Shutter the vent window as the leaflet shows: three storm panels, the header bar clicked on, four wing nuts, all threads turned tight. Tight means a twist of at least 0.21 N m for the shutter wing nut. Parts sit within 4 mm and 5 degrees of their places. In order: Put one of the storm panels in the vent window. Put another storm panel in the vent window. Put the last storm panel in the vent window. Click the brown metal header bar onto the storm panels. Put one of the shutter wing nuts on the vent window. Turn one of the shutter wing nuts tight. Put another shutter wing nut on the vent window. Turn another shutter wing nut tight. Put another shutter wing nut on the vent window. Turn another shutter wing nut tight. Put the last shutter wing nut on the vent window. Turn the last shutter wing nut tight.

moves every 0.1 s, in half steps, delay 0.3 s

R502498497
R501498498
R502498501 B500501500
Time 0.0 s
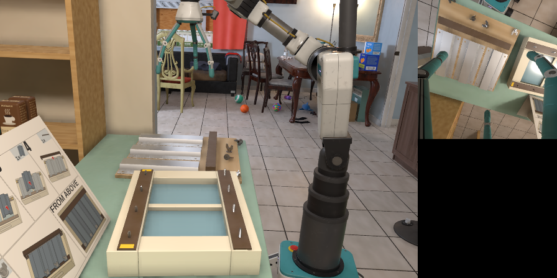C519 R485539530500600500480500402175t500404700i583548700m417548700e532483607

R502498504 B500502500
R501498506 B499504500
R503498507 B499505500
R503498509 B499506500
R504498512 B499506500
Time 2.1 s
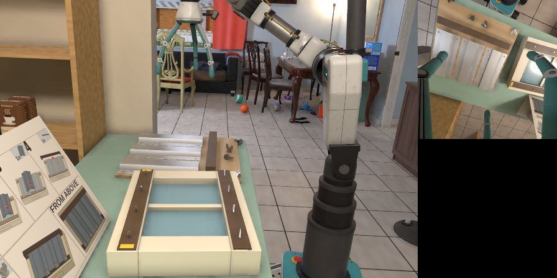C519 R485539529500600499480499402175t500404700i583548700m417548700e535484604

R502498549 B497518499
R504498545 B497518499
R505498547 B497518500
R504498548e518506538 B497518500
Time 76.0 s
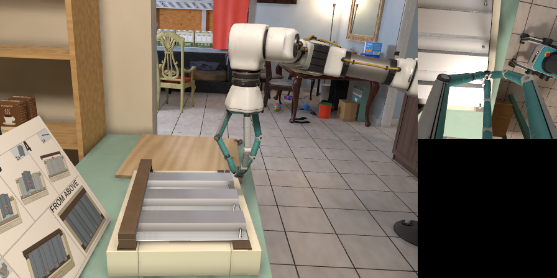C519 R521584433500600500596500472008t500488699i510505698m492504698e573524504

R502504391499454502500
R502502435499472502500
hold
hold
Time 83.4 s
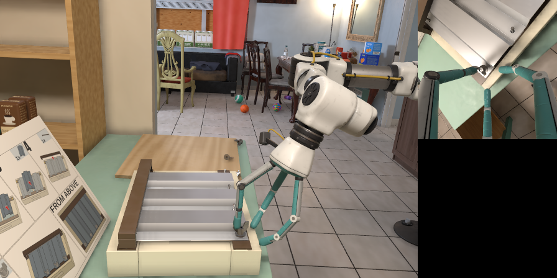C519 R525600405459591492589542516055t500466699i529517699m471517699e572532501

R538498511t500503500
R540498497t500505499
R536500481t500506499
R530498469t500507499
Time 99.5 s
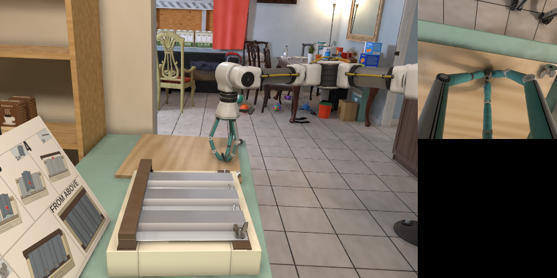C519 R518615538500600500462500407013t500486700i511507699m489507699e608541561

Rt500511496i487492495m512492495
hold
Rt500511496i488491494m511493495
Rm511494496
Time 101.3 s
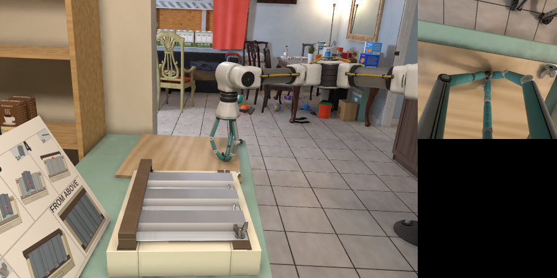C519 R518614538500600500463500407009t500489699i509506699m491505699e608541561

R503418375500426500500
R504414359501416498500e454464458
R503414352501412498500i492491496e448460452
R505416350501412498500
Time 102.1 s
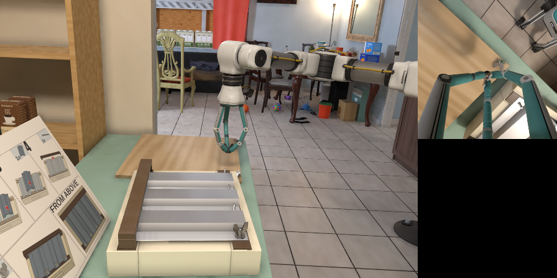C519 R518593506500600500528500404009t500489699i510505699m492505699e596531551

R504486333498412499500e439490410
R505494331500412500500i490490495e442492405
R506496330499412502500
R504496329499412502500t500511496m508494497
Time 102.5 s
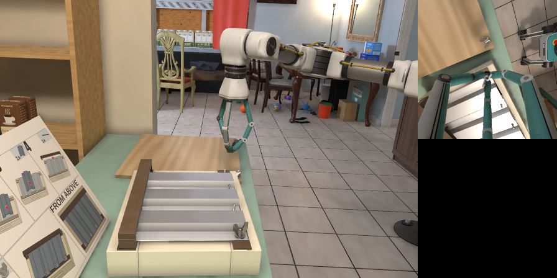C519 R519587482500600500568500427008t500489699i509505699m492505698e587529539

R504498329499412502500
R506498330499412502500i489490494
R505498339500416500500e461496377
R505498365500430500500i488489494
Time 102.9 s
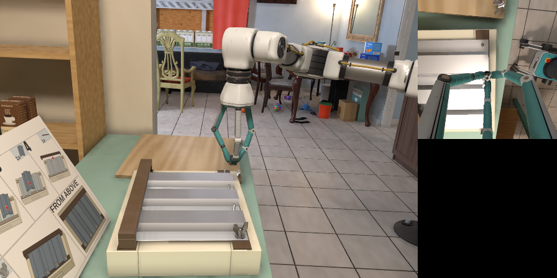C519 R519586457500600500594500465008t500489699i509505699m492505698e578528522

R504498398499448502500
R503498437499468502500
hold
hold
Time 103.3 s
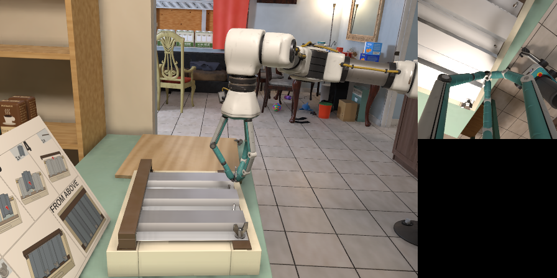C519 R519586434501600500600499507008t500489699i509505699m492505698e573527505

hold
hold
hold
R503512499499504502500
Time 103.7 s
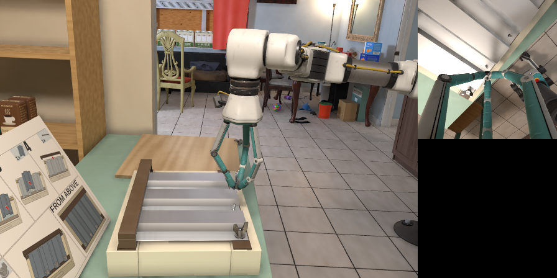C519 R519586428500600500599500517008t500489699i509505699m492505698e572527503

R501526503499510502500
R499542504499516504500
R498550503499518504500
R499550502m507493497
R500542500499508502500
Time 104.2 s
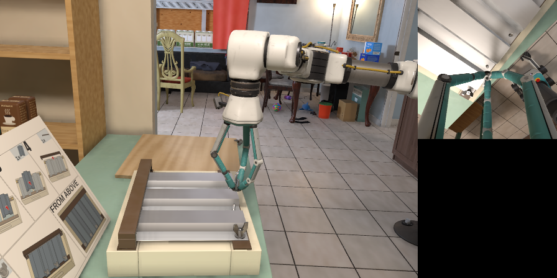C519 R519588428499600499599501515008t500489699i509505699m492505698e572529504

R502536501
R501530498
R502526497
R502520497
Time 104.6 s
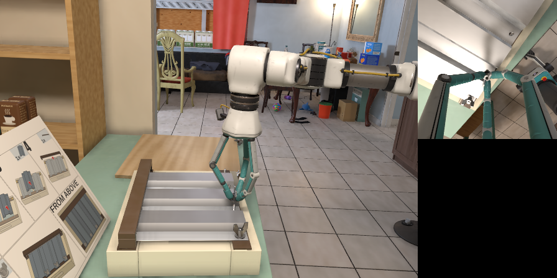C519 R519596429498600499600502508008t500489699i509505699m492505698e573534505

hold
hold
hold
R502496497t500508497i492491496m505496498
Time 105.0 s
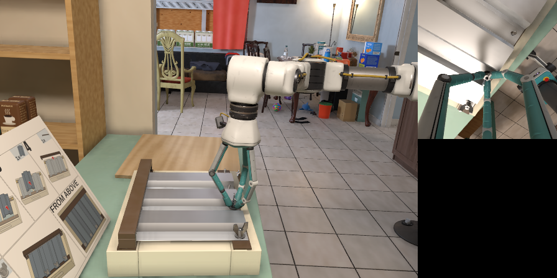C519 R519600429498600499600502507008t500489699i509505699m492504698e573536505

R502488497t500503499i497497499m502499499
R502476497t500499500i501500500m499500500e500482500
R502464497501500503500t500499500i501501500m499501500
R510462499500498507500t500498500i501501500m498501500
R521468501497496515500t500498500i501501500m498501500
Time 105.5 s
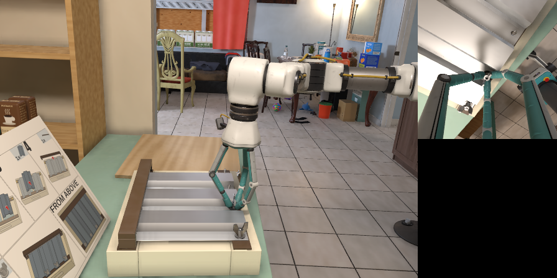C519 R519600429498600499600502507009t500488699i510505699m492505698e573535505

R533482505496494524500t500495500i505502500m494503500
R543492507495492533500t500490500i510506500m489506500
R552498508495492540500t500485500i514508500m485508501
R555504507496490543500t500485500i514508500m486508501
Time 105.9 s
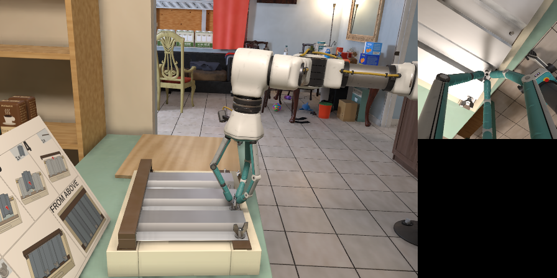C519 R520595429493600498599507508014t500485699i511507699m489506699e574532509

R556506506497490541500t500491500
R553508503497490538500m496503500
R542516501496492528500
R529522500498496518500
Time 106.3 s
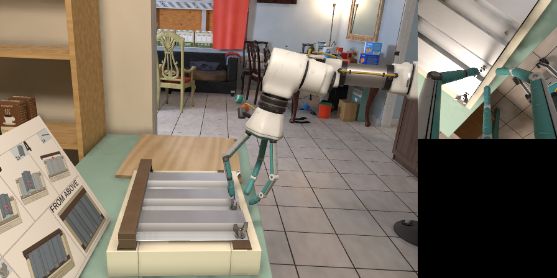C519 R525594431473596495595527512050t500468699i527516699m473515699e577534521

R516526498499498509500
R507524497
R504518498
hold
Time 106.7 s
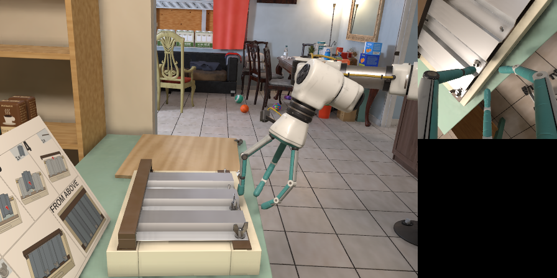C519 R530596431459591493590541515055t500466699i529517699m471517699e579537525

hold
hold
hold
hold
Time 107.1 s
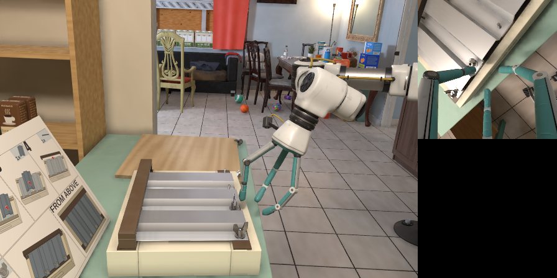C519 R531599431458591493589542515055t500466699i529517699m471517699e579539526

R504498491
R504498483
R496498473
R485498471
R475498476
R467498485
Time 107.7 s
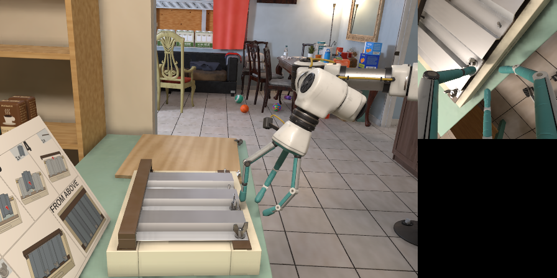C519 R531599430458591493589542515055t500466699i529517699m471517699e579539524

R465498499
R466498511
R473500523t500496501
R481500533
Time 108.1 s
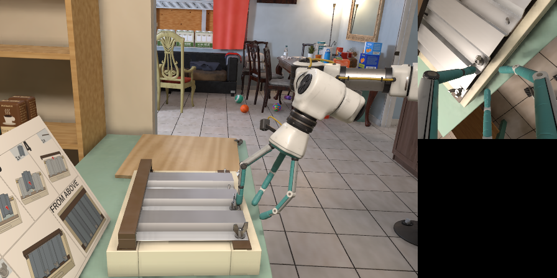C519 R527599427459591493589542515053t500469699i529517699m471517699e577539521

R495500537t500495501
R508498539t500495501
R521498533
R535498523
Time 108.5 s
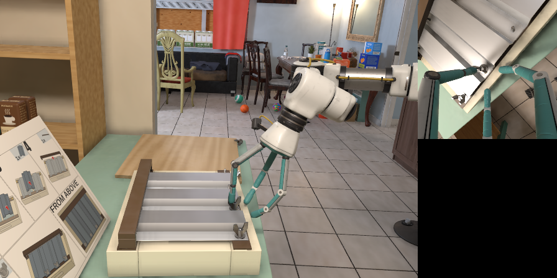C519 R524600430459591492589542516054t500468699i529517699m471517699e579539524

R541498507t500503499
R540498493t500505499
R536498478t500506499
R528498468t500507499
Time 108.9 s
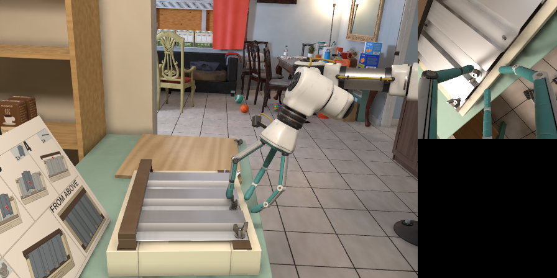C519 R526600435458591492589542516059t500460701i529517699m471517699e581539528

R515500459t500507499
R500500457t500505499
R485500461
R475500469
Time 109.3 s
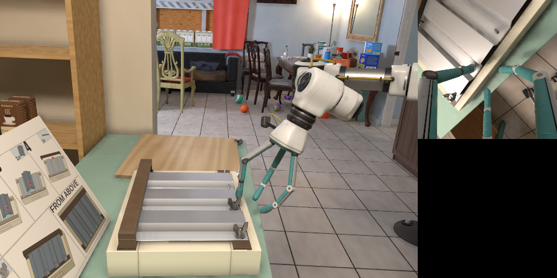C519 R531600432458591493589542515055t500466699i529517699m471517699e580539526

R465498484t500498500
R462498497t500496501
R464498512t500494501
R472498525t500493501
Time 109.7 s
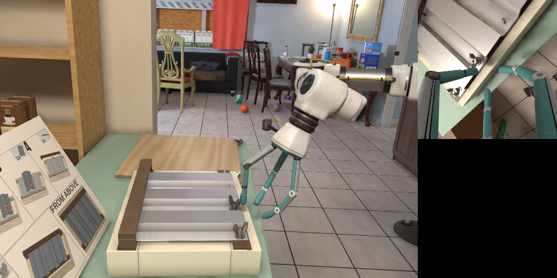C519 R529600427458591493589542515051t500472698i529517699m471517699e578539521

R483498534t500493501
R495498540t500493501
R508498539t500494502
R523498534t500497501
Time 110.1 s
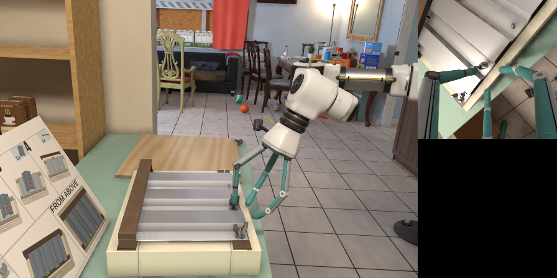C519 R524600429459591492589542516053t500469698i529517699m471517699e578539523

R534498522
R541498507t500503499
R539498492t500505499
R536500478t500507499
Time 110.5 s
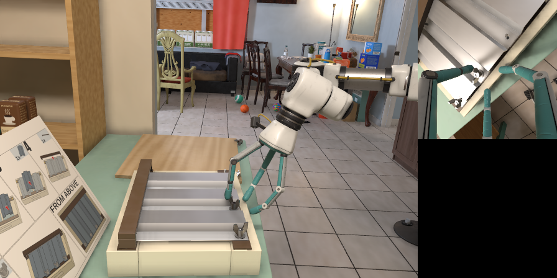C519 R525600434458591492589542516059t500460701i529517699m471517699e580539528

R526500467t500508499
R516500458t500508499
R500498457t500506499
R486498460
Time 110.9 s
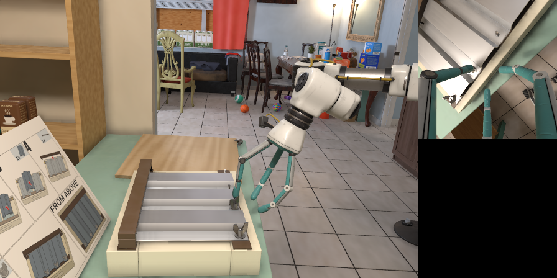C519 R530600434458591493589542515058t500462700i529517699m471517699e580540527

R474498471
R465498484t500497501
R462498499t500495501
R462500514t500494501
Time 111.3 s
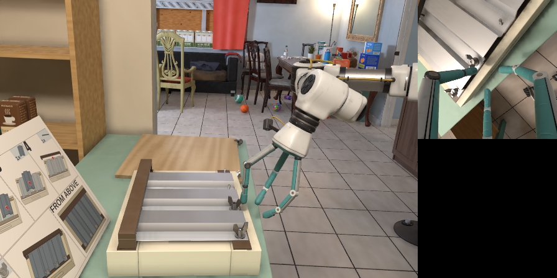C519 R530600428458591493589542515051t500472698i529517699m471517699e578539522

R471500526t500493501
R482498536t500493501
R497498538t500493501e516494537
R510498540t500494501
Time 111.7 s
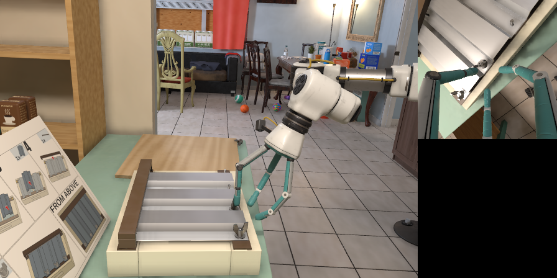C519 R525600428459591493589542516052t500470699i529517699m471517699e578539522

R524498532t500498501
R534498522
R539498506t500503500
R539498492t500506499
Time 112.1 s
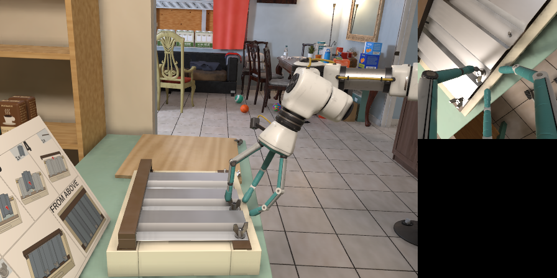C519 R524600433458591492589542516058t500461700i529517699m471517699e580539527

R534498477t500508499
R526498467t500509498
R515500459t500508498
R500500457t500505499
